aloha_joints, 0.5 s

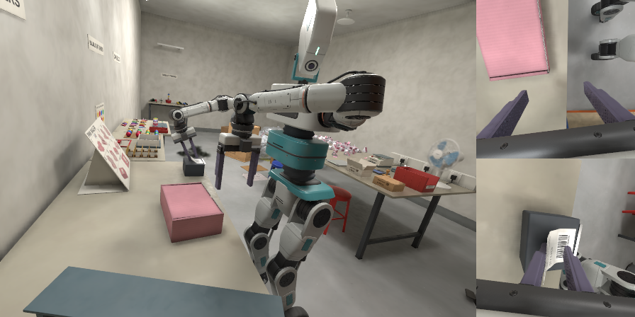R joints 75 54 -91 69 94 -98 109, 417 -411 840, -42 3 -91, -91 6 42, 31. L joints 104 45 -108 113 96 -79 -20, 415 187 946, 0 0 -100, -100 -6 0, 108. Torso joints 386. Base. Camera 704 784 1236, -42 -86 -29, -91 40 13
[1.814, 0.791, -1.885, 1.978, 1.675, -1.376, -0.356, 0.84, 1.301, 0.937, -1.584, 1.208, 1.647, -1.708, 1.911, 0.24, 0.386, 0.000, 0.000, 0.000]

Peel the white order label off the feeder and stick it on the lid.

[1.815, 0.790, -1.885, 1.978, 1.675, -1.376, -0.356, 0.84, 1.316, 0.877, -1.575, 1.101, 1.641, -1.735, 1.864, 0.00, 0.386, 0.000, 0.000, 0.000]
